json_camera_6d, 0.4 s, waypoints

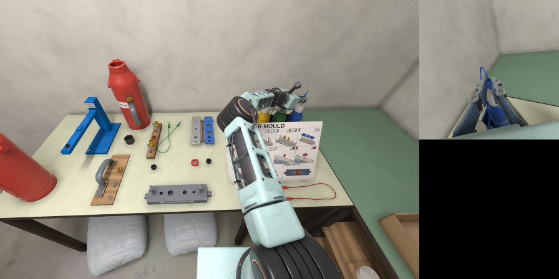R 497 -218 926, 81 -12 57, 51 63 -59, 13. Base. Head 0 47. Camera 782, 0 -68 -73
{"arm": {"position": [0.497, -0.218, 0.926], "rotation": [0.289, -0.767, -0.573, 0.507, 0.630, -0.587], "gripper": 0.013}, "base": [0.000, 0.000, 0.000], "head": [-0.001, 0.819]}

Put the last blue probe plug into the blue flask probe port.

{"arm": {"position": [0.496, -0.207, 0.937], "rotation": [0.297, -0.766, -0.571, 0.507, 0.633, -0.585], "gripper": 0.000}, "base": [0.000, 0.000, 0.000], "head": [-0.002, 0.819]}
